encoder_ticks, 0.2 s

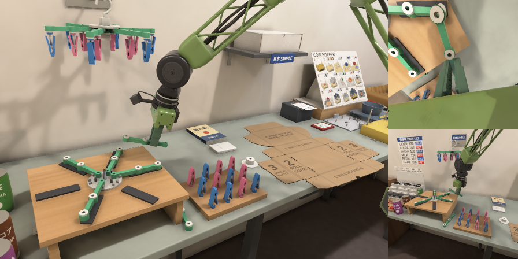R joints 1 37 97 -2 31 -21, 934 -26 114, 26 -3 -97, 35 -93 12, 9. Torso joints 553. Base. Camera 751 712 497, 8 -92 -40, -99 -11 7
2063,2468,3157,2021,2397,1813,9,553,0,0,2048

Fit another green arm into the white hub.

2013,2483,3104,2009,2460,1865,0,553,0,0,2048
